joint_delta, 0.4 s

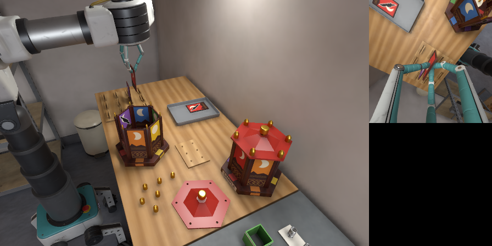R joints 95 14 -92 86 -86 89 74, 488 85 244, 0 1 -100, -100 5 0, 0, tips 0 -6 199, 4 5 198, -4 5 198. Torso joints 442. Camera 254 -837 674, 38 68 -63, 88 -48 1

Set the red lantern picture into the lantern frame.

R538648531675539543508512t500516494i483488491m516489492
